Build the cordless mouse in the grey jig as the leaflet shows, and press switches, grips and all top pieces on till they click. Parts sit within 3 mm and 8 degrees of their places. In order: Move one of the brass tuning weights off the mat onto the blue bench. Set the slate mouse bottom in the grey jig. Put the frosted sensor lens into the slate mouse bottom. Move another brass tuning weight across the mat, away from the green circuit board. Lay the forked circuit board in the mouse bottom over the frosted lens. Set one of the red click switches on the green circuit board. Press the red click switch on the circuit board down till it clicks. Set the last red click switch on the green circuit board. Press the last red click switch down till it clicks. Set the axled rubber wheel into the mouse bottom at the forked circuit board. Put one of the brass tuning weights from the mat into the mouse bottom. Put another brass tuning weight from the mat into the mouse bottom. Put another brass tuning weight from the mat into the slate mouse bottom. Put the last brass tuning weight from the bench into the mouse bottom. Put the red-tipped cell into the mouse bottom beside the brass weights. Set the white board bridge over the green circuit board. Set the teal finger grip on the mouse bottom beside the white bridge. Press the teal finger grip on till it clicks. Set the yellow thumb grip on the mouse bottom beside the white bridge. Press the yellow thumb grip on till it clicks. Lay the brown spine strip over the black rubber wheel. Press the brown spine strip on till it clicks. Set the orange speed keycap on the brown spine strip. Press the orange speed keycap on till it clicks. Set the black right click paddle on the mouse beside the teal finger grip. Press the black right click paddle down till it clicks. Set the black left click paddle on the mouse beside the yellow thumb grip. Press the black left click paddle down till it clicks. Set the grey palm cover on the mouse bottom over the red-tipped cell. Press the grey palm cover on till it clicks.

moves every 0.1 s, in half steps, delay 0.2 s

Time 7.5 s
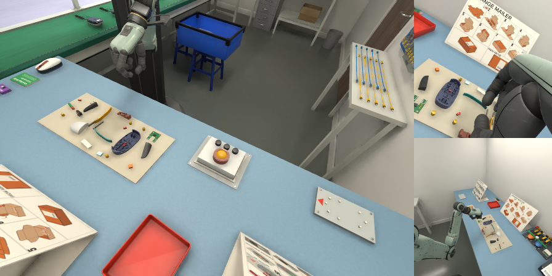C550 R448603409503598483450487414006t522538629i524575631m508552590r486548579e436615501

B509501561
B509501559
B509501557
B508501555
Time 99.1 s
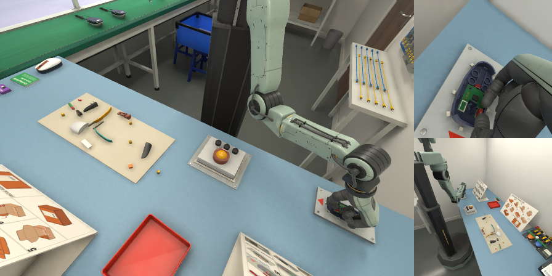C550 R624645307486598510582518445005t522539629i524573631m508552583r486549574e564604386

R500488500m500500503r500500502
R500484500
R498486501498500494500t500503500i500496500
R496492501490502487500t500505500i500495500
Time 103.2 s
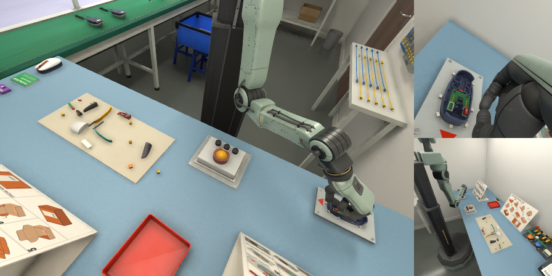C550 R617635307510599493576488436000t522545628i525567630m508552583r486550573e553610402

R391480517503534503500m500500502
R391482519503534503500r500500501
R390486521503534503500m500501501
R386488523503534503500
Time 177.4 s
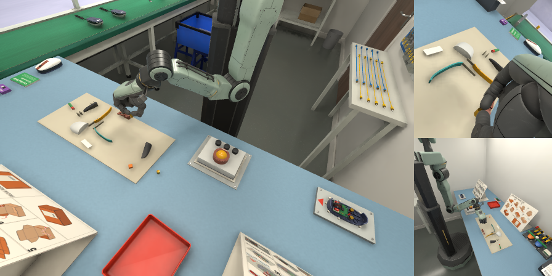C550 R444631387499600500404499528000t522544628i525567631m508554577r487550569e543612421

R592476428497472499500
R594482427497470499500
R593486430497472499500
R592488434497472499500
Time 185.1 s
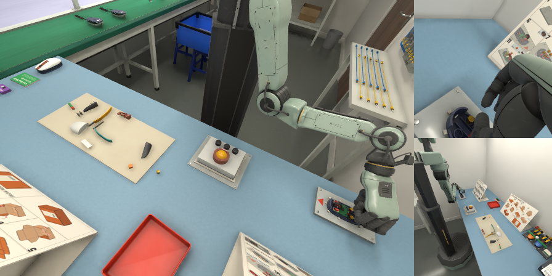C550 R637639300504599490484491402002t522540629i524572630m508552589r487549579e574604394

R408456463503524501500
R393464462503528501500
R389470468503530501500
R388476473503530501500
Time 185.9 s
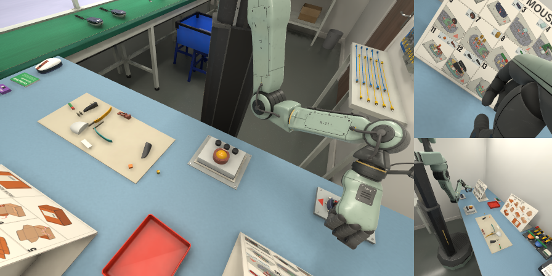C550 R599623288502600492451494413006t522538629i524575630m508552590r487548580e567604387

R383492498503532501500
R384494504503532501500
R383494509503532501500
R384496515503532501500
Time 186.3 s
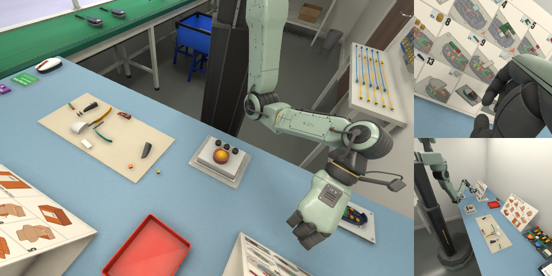C550 R573621286501600494432496426006t522538629i524575630m508552590r487548580e560604386

R384498522503532501500
R386500527503534501500
R388502533503534501500
R389504539501534502500
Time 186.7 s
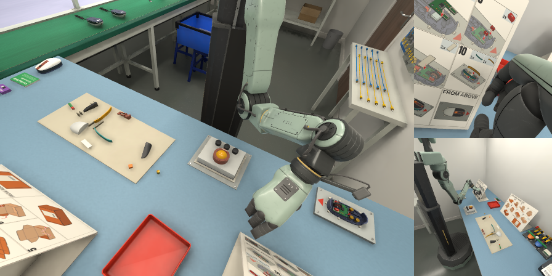C550 R547620289500600495417498445006t522538629i524575630m508552590r487548580e553605386

R393506544501534502500
R395508549503534501500
R399510554503534501500
R401512560503534501500
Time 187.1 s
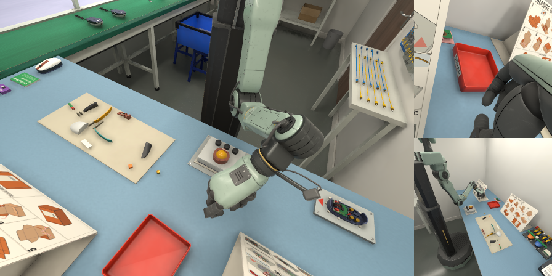C550 R525621296500600496406498465006t522538629i524575630m508552590r487548580e546607388

R403514566503534501500
R409518570503536501500
R415522574503536501500
R421528578502536499500
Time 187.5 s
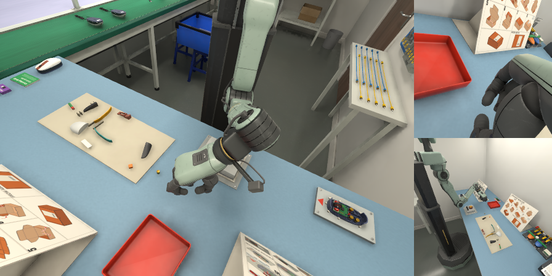C550 R500623311500600498400500494006t522538629i524575630m508552590r487548580e541608393

R426536580502534499500
R433550582503534501500
R445558573503530501500
R467556547503518501500
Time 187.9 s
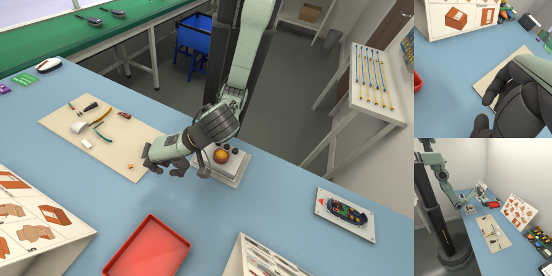C550 R482630328501600499402501521006t522538629i524575630m508552590r487548580e537610400

R485546523501508502500
R497526508501504502500
hold
hold
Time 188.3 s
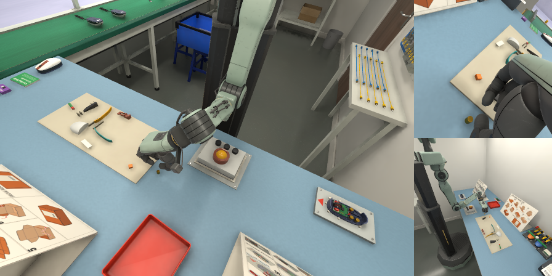C550 R474641339501600499407501536006t522538629i524575630m508552590r487548580e538611406

R502516499
R502532499
R502532499
R500524500
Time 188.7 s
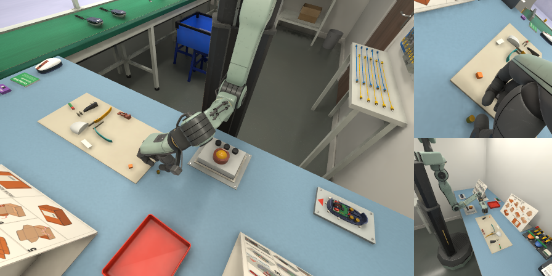C550 R474643339500600500407500536006t522538629i524575630m508552590r487548580e538611407

R500518500
R500512500
hold
hold
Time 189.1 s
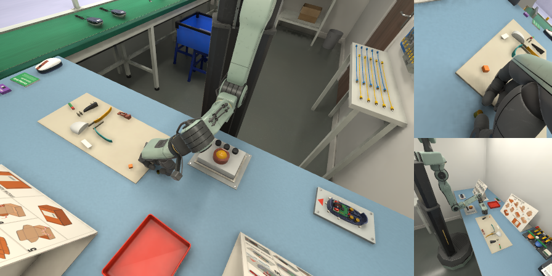C550 R474649339500600500407500536006t522538629i524575630m508552590r487548580e538611408

Rt500503500i500499500
R500500500t500506500i500495500
hold
Ri500495500
Rt500502500i501495500
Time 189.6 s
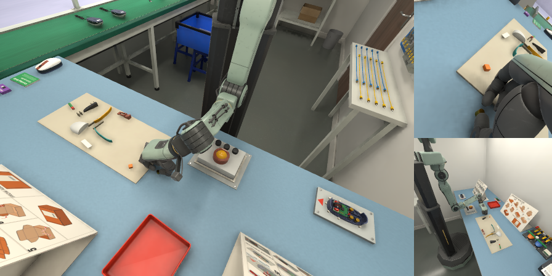C550 R474650339500600500407500536003t522541629i524573630m508552590r487548580e539611409

Rt500502500i501495500
Rt500499500i500498500
Rt500501499i500499499m500500499r500500499
Rt500503497i500498498m500499496r500500496
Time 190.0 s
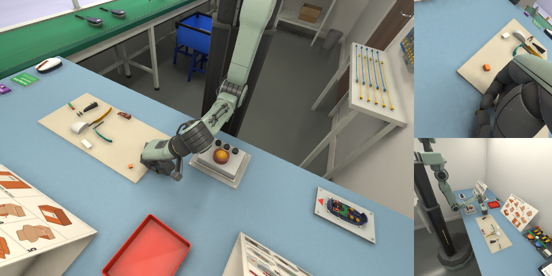C550 R474650339500600500407500536000t522544629i525568631m508552590r487548580e539611409

R500498500t501503498
R500494500t501504498i501497499m500500496r500500496
R500486500t500503499m500500496r500500497
R500478500t500502499i500498499r500501497
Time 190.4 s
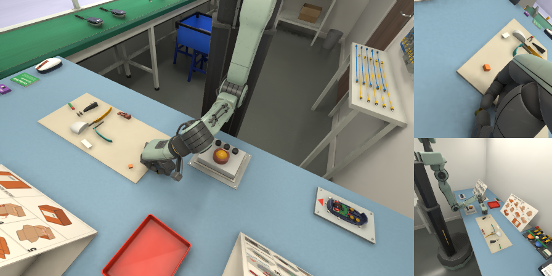C550 R474650339500600500407500536000t522544628i525567630m508552587r487549576e539611409

R500468500m500501497
R500464500
R500476500m500501500
hold
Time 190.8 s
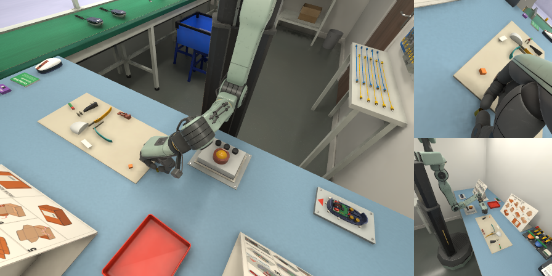C550 R474646339500600500407500536000t522544628i525567631m508552583r487549573e538611408

hold
hold
R513490484501496502500
R527480466499490503500
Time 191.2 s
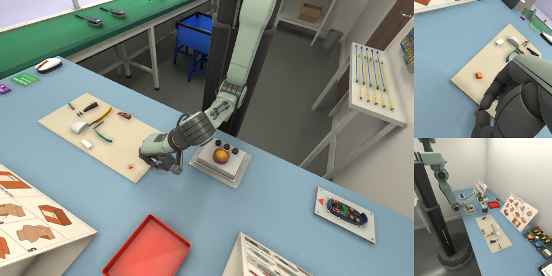C550 R474642339500600500407500536000t522544628i525567630m508553582r487549573e538611407

R548478441499484503500
R567484423500482500500
R580490418500480500500
R585492422500480500500
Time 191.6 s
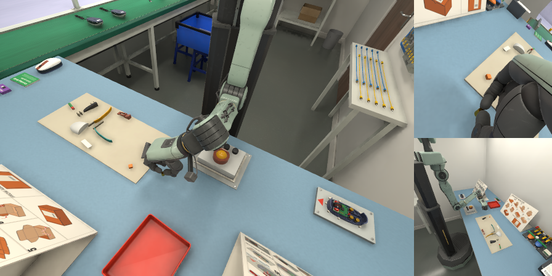C550 R480639332498600499404499530000t522544628i525567630m508553582r487549573e538610403

R588494429498480501500
R592494432497480499500t501503499i501497499m500500499
R598496436499480498500r500500499
R600498442500480500500t501504499m500500498r500501498
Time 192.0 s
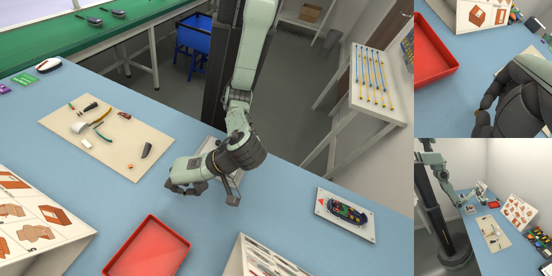C550 R498637315497600499401497515000t522544628i525567630m508553582r487549573e541609395

R603498449500480500500i500496498m500500498r500501498
R605498455499482498500m500500497r500501498
R606496459497482499500
R608498464499482498500
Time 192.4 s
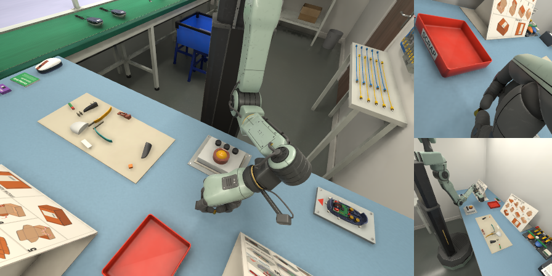C550 R523636301496600499400496498000t523544629i525567631m508553580r487550571e547607388

R611498470499484498500
R613500475499484498500
R612500480497484499500
R615498486498484501500
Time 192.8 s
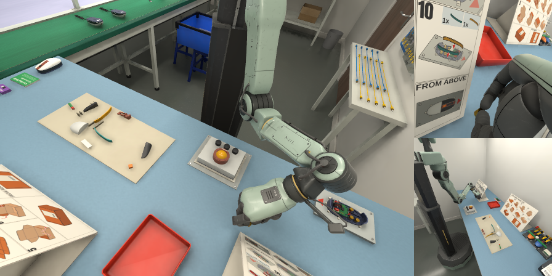C550 R545635294496600498401496487000t523544629i525567631m508553578r487551570e555604383

R615498492500484500500
R614500496499484498500
R613502503499484498500
R614500507499484498500
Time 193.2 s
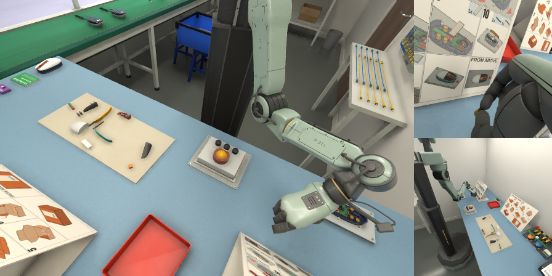C550 R573635291496600497404495474000t523544629i525567631m508553578r487551570e565601379

R615500513499486498500
R614500518498486501500
R612500523498486501500
R610502528499486498500
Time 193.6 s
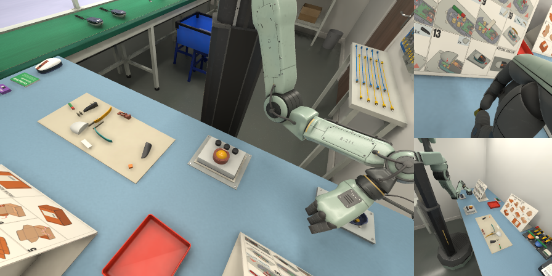C550 R599636293496600496407494463000t523544629i525567631m508553578r487551570e576597378

R607502533499486498500
R608502540500488500500
R605504545502488499500
R598508543502490499500
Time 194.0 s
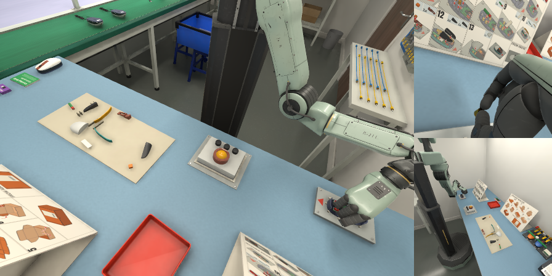C550 R623636300495600494412493453000t523544629i525567631m508553578r487551570e588593380

R565520530
R530530516502498499500
R508522505
hold
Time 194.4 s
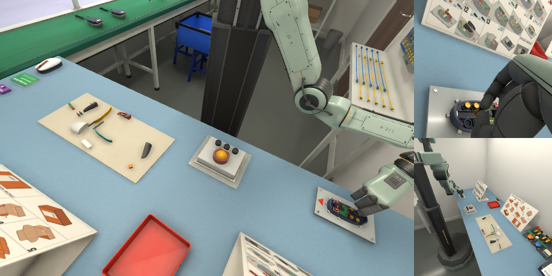C550 R641639308495600495415493449000t523544629i525567631m508553578r487551570e599587381

Rt500503498i500497498
Ri500498499m500500502r500499501
Rm500500503r500499502
R497508499502500499500t500503499
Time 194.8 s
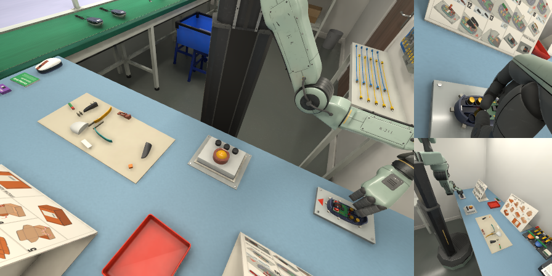C550 R642641308495600495415493448000t523544629i525567631m508553578r487551570e599587382

R497516499504500500500m500500502r500500502
R500518500
R502512499
R500508500
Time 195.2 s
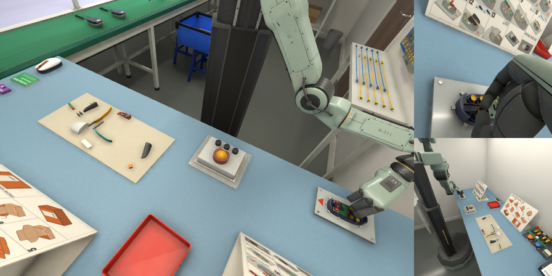C550 R641643308495600497415494448000t522544629i525567631m508553581r487550572e599586381

R500506500
R500506500
R500504500
hold
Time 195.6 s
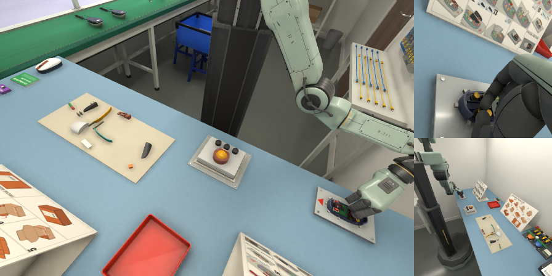C550 R641646308495600497415494448000t522544629i525567631m508553582r487550573e600586381

R500502500
hold
hold
hold
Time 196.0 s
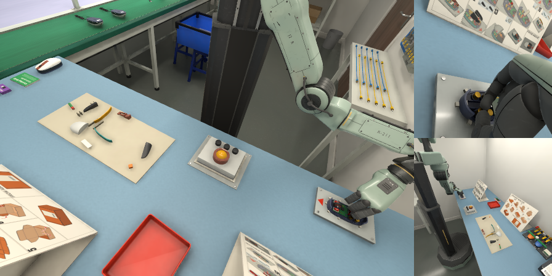C550 R642646308495600497415494448000t522544629i525567631m508553582r487550573e600586381

hold
Rt500502499
Rt500501500i500499500
Rt500499500i500501500
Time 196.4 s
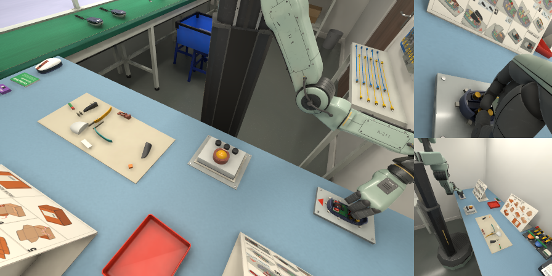C550 R642646308495600497415494448000t522544629i525567631m508553582r487550573e600586381

hold
hold
Rt500498500i500502500
Rt500497500i499503500
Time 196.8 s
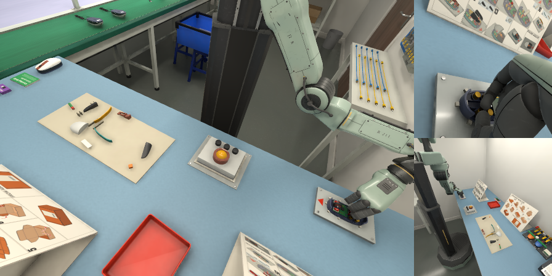C550 R641646308495600497415494448000t522543629i525568631m508553582r487550573e600586381

Rt500497500i499504500m500500501r500500501
Rt500499500m500500504r500499504
Rm500500506r500499505
Rm500500503r500499505
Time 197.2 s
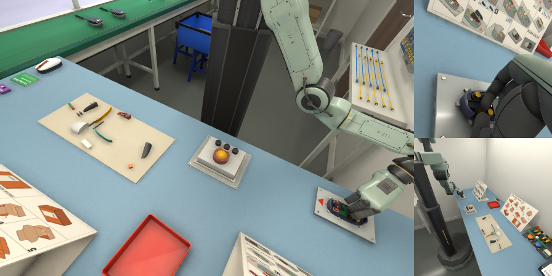C550 R641646308495600497415494448003t522540629i524572631m508553582r487550573e600586381

R498496501m499500503
R498492501
R500486500m500500502r500500501
R500478500m500500502
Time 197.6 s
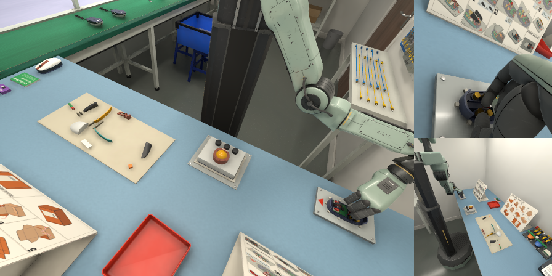C550 R641646308495600497415494448003t522541629i524573631m508553587r487549579e599586381

R500474500
R500474500
R500482500
hold
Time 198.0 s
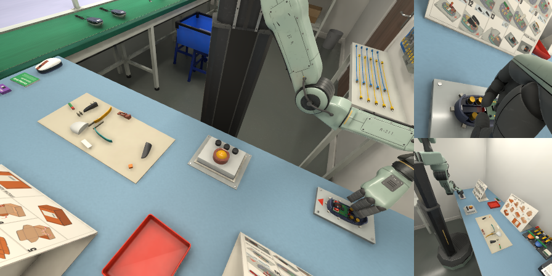C550 R641641308495600497415494448003t522541629i524573631m508552589r487549580e599586381

hold
R476494492502498499500t500499500
R449490485504496499500t500497500i500502500
R417492479507494497500
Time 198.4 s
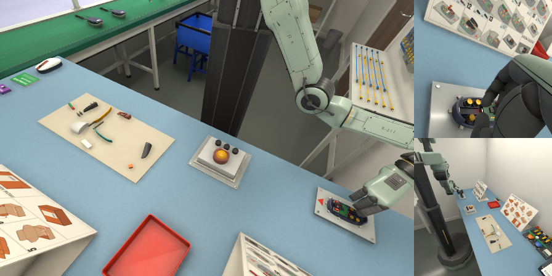C550 R641639308495600497415494448003t522541629i524573631m508552590r487549580e599586381

R395492472510494498500
R384494472510496498500
R385496474510498498500
R384498478510498498500
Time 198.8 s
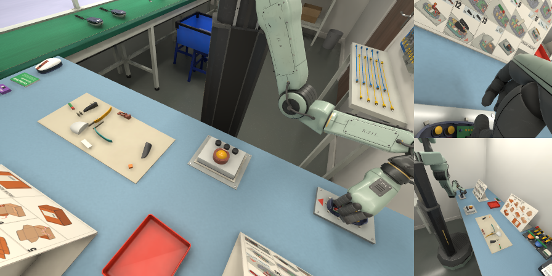C550 R622637303497600503417499444006t522538629i524575631m508553590r487549580e588593381

R382498484508498499500
R382498488506498498500
R382498490506498498500
R384498494506498498500
